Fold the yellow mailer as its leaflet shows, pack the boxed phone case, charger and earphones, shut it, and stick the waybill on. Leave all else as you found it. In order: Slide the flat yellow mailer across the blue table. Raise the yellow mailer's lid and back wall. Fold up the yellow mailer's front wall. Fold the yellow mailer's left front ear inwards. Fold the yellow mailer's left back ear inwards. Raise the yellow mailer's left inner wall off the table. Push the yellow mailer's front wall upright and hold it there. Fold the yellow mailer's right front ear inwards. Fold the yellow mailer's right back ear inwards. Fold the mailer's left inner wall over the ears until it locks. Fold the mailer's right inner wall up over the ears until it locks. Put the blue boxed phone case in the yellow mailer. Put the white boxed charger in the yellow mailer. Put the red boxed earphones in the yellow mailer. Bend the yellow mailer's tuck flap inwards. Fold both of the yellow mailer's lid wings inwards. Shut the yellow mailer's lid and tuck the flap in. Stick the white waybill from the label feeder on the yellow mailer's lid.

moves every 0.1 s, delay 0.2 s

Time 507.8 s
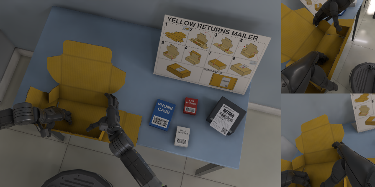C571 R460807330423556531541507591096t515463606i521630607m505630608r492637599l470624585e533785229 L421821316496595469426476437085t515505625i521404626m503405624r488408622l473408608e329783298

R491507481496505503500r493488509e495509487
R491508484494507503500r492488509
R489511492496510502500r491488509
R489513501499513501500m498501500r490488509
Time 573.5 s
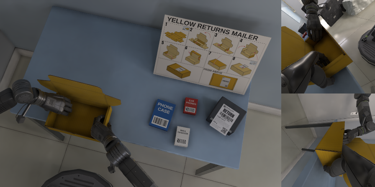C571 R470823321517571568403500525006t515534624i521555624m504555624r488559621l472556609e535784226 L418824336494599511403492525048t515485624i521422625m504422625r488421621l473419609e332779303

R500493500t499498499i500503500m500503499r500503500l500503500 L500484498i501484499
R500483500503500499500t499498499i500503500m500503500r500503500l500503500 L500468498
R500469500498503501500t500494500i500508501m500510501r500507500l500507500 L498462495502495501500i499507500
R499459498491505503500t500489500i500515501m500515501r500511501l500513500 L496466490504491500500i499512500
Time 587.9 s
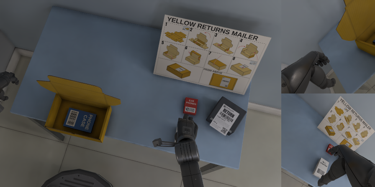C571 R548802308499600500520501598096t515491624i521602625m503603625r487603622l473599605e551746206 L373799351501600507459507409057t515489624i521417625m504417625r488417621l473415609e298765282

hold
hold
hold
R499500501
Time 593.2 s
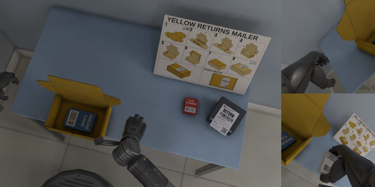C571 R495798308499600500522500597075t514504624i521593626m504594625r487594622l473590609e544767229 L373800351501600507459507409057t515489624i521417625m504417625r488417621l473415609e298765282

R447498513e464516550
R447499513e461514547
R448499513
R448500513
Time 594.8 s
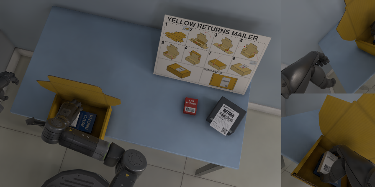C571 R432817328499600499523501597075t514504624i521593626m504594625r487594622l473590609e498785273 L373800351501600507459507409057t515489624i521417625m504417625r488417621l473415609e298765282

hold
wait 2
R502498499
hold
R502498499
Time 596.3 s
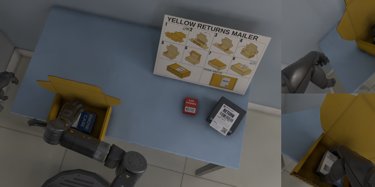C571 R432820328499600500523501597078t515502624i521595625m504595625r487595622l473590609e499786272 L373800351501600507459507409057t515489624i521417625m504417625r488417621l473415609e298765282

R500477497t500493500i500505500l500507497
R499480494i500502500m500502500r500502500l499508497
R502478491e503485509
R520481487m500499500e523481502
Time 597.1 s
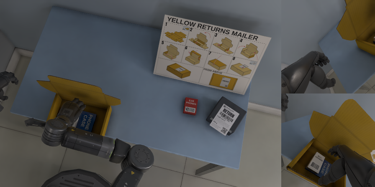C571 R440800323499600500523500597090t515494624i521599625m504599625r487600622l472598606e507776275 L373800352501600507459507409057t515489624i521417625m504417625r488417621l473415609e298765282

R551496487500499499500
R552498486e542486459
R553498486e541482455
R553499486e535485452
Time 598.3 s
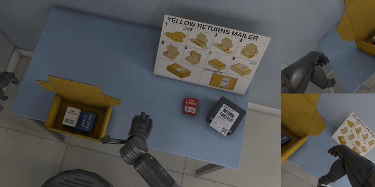C571 R506798309499600500522500598090t515494624i521599625m504599625r487600622l472598606e549756223 L373799351501600507459507409057t515489624i521417625m504417625r488417621l473415609e298765282

R543499524500500500500
R542501525
R541501526
R541501527
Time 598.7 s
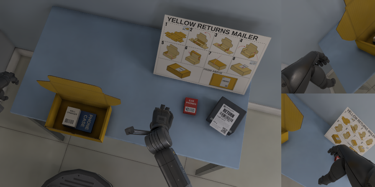C571 R525798318499600500521501598090t515494624i521599625m504599625r487600622l472598606e550754221 L373799351501600507459507409057t515489624i521417625m504417625r488417621l473415609e298765282

R540502527500499500500
R540503527
R539504528501499499500
R537508528
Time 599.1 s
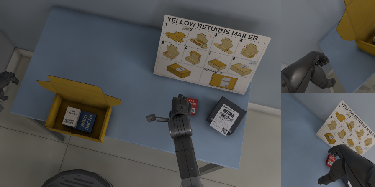C571 R543799329498600499520501598090t515494624i521599625m504599625r487600622l472598606e548756228 L373799351501600507459507409057t515489624i521417625m504417625r488417621l473415609e298765282

R534510526e490502530
R520507515
R507502504
R500499499
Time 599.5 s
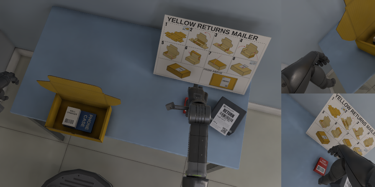C571 R557802340498600499519501598090t515494624i521599625m504599625r487600622l472598606e544758241 L373800351501600507459507409057t515489624i521417625m504417625r488417621l473415609e298765282

hold
hold
hold
R498499500
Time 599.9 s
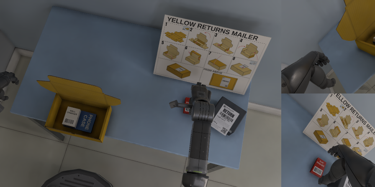C571 R561803342499600500519500598090t515494624i521599625m504599625r487600622l472598606e544758242 L373799351501600507459507409057t515489624i521417625m504417625r488417621l473415609e298765282

R498499500
hold
hold
R500520499t500498500i500502500m500502500r501502500l500503498
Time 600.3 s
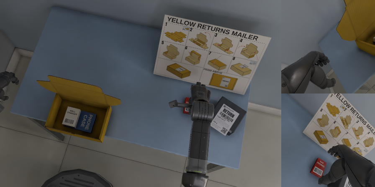C571 R561804342499600500519500598090t515494624i521599625m504599625r487600622l472598606e544758242 L373800351501600507459507409057t515489624i521417625m504417625r488417621l473415609e298765282

R500541499
R499546499
R499536500
R500525499
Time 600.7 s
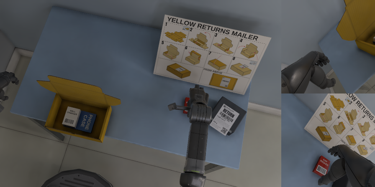C571 R561812342499600499519501598093t515493624i522601625m504600625r488601622l473598606e543762242 L373800351501600507459507409057t515489624i521417625m504417625r488417621l473415609e298765282

R500514499
R500506499
hold
R499499499
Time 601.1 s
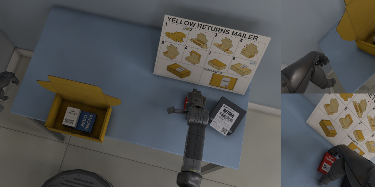C571 R561825342499600500519501598094t515492624i522601625m504601625r488602622l473598606e540766243 L373800351501600507459507409057t515489624i521417625m504417625r488417621l473415609e298765282

hold
Rt500503500i499497500m500497500r500498500l499496502
Rt500505500i499495500m500495500r500496500l499494503
Rt500505500i500495500
Rt500505500i500496500m500494500r500496500l500496502
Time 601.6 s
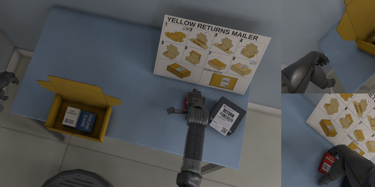C571 R560825342499600500519500598094t515492624i521601625m504601625r488602622l473598606e540767243 L373800351501600507459507409057t515489624i521417625m504417625r488417621l473415609e298765282

Rt500505500i500496500m500494500r500496500l500496501
Rt500505500i500496500r500496500l500495501
Rt500505500i500496500m500495500r499496500l500496500
Rt500505500i500496500m500495500r499496500l499500499
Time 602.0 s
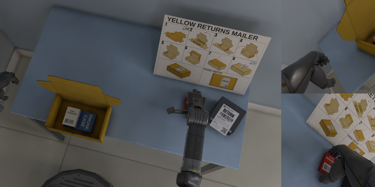C571 R560825342499600500519500598082t515499624i521595626m504596625r488597622l472591609e540767243 L373800351501600507459507409057t515489624i521417625m504417625r488417621l473415609e298765282

Rt500505500i500496500m500495500r500496500l499502499
Rt500504500i500496500m500495501r500495500l499503498
Rt500501500i500496500m500495500r500495500l499503498
Rt500502500i500499500m500499500r500494500l499503498
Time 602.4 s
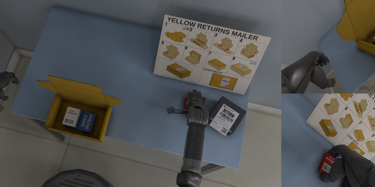C571 R560825342499600500519500598069t515505624i521589626m504589625r487591622l473583611e540767243 L373800351501600507459507409057t515489624i521417625m504417625r488417621l473415609e298765282

Rt500509500i500497500m500499500l499504498
Rt500516500i500496500m500499500r500499500l499504498
Rt500517499i500494500m500498500r500499500l499504498
Rt500516499i500493500m500496500l499502498
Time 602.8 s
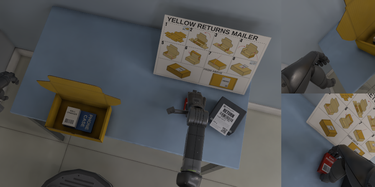C571 R560825342499600500519500598067t515505624i521588625m504588625r487587622l473582611e540767243 L373800351501600507459507409057t515489624i521417625m504417625r488417621l473415609e298765282

Ri500492500m500495500
hold
hold
R500485499
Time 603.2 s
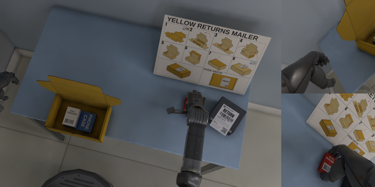C571 R560825342499600500519500598065t516508625i521588625m504588625r487588622l473583610e540767243 L373800351501600507459507409057t515489624i521417625m504417625r488417621l473415609e298765282

R500469499
R500453500
R497448498
R486456489
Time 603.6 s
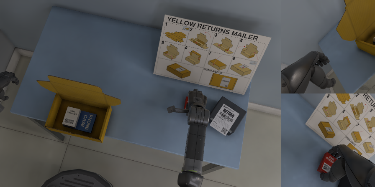C571 R561821342499600500519500598065t516508625i521588625m504588625r487588622l473584609e541765242 L373800352501600507459507409057t515489624i521417625m504417625r488417621l473415609e298765282

R473469479e513485475
R464482472
R461488469
R459494469499501501500
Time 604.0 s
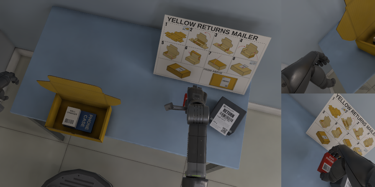C571 R555802338499600500519500598065t516508625i521588625m504588625r487588622l473584609e546758237 L373800352501600507459507409057t515489624i521417625m504417625r488417621l473415609e298765282

R458496471t499514499
R457497472
R457498472
R457499473500501500500
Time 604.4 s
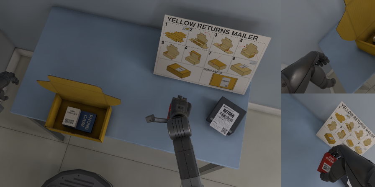C571 R538798326499600500521500598065t516508625i521588625m504588625r487588622l473584609e549755225 L373800351501600507459507409057t515489624i521417625m504417625r488417621l473415609e298765282

R456499474
R455500476
R454501479
R453501485
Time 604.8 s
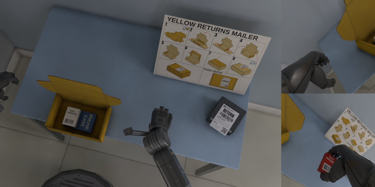C571 R520798315500600500522500598065t515508624i521588625m504588625r487588622l473584609e550753220 L373799351501600507459507409057t515489624i521417625m504417625r488417621l473415609e298765282

R452501491
R450500500e486522538
R451498508499501500500
R450497512
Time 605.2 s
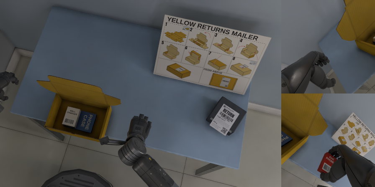C571 R499798308500600500522500598065t515508624i521588625m504588625r487588622l473584609e548759226 L373799351501600507459507409057t515489624i521417625m504417625r488417621l473415609e298765282

R450499513
R451499513
R451500513
R452501513e463511541
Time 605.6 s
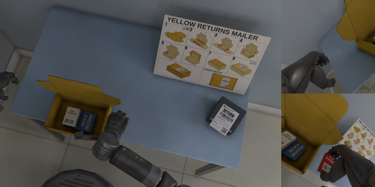C571 R478798313499600499523501597065t515508624i521588625m504588625r487588622l473584609e537769247 L373800351501600507459507409057t515489624i521417625m504417625r488417621l473415609e298765282

R453504513e462508536
R457510515e463509529
R463517516501500501500e467511521
R479524511e481512507
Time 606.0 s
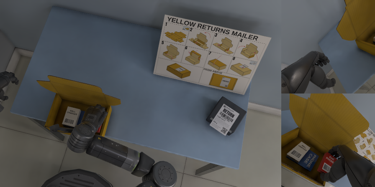C571 R460799318499600499523501597065t515508624i521588625m504588625r487588622l473584609e521775265 L373800351501600507459507409057t515489624i521417625m504417625r488417621l473415609e298765282

R494529505e494512495
R502531502e500511490
R503530502e500510490
R501524501e499508493
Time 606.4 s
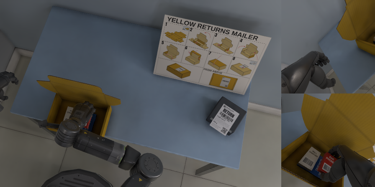C571 R447809324499600499523501597065t515508624i521588625m504588625r487588622l473584609e513780269 L373800352501600507459507409057t515489624i521417625m504417625r488417621l473415609e298765282

R500516499
R501508499
hold
Rt498514499r501497500
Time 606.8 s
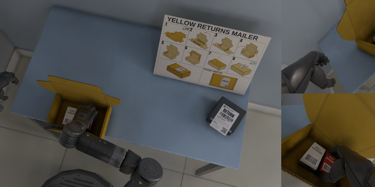C571 R447820325499600500523501597065t515508624i521588625m504588625r487588622l473584609e513783265 L373800351501600507459507409057t515489624i521417625m504417625r488417621l473415609e298765282

hold
hold
hold
R501498499
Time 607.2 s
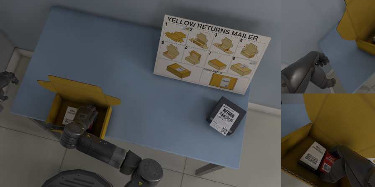C571 R447820325499600500523500597065t515508624i521588625m504588625r488588622l473584609e513784265 L373800351501600507459507409057t515489624i521417625m504417625r488417621l473415609e298765282

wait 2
R501499499t501514499
hold
R501499499
R501500499t500507500i500496500m500497500r500499500 Lt500494500i500506500m500506500r500506500l500506500
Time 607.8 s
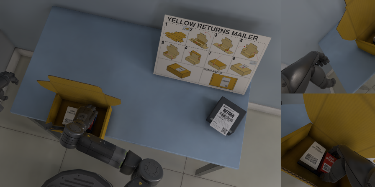C571 R447820325499600500523500597065t514508624i521587625m504588625r488588622l473584609e513783265 L373800351501600507459507409057t515489624i521417625m504417625r488417621l473415609e298765282

R501501499t499500500i500499500m500501500r500501500 Lt500488500i500511500m500511500r500511500l500511500
R501500499t499499500i500501500l500501500 Lt500488500i500512500m500512500r500512500l500512500
R501497499t499499500i500502500m500502500r500502500l500502500 Lt500496500i500502500m500501500r500505500l500505500
R501487499t500499500i500503500m500503500r500503500l500503500 L503488499502498499500t501486498i500507499m500503499r500503500l500503500
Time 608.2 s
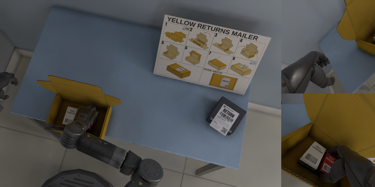C571 R448821325499600500523500597067t514506624i521588625m504588625r488588622l473584609e513784265 L373800351501600507459507409042t515482624i521424625m504425625r488424621l473423609e298765282

R501472499500501500500t500498500i500503500m500503500r500503500 L507467500505496499500t500499500i500502500m500502500
R501467499t500492500i500507500m500507500r500506500l500510498 L513452500507495498500t501495499i500504499m500504499e507493514
R500473498t501493500i500505500m500504500 L518449499507495498500t501486496i500509498m500507499
R500478496i500503500m500503500 L522452499507494498500t500499500i500501500m499500500
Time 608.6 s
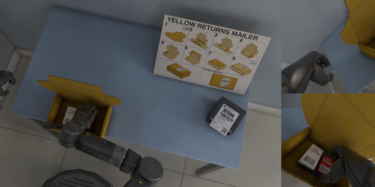C571 R448813325499600500524500597072t514504624i521591625m504591625r488592622l472588609e513782266 L375791352502599512462512408028t515473624i521430625m504429625r488429621l473427609e298765283

R499479492 L527456499507494498500t500494499i500503500m500501500
R501481491500495499500 L532458498508495498500t499511503i500495502m500497501
R505490491500488499500 L536462497508495498500
R509496492500483498500e522490490 L541466497507495498500
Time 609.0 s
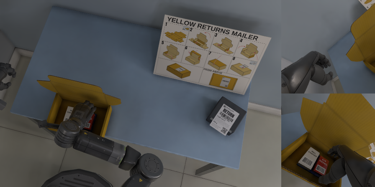C571 R447804323499600500523500597082t515498624i521595625m504595625r488596622l472596606e512779269 L385771352504597523471523407020t515468623i521434624m504431625r488429621l473427609e306764294

R511498492500481498500e525489487 L545470497505496498500
R511498492500480498500 L546475496503497499500i500499500
R510498492500480499500 L548479495
R510498492500481499500 L549483494
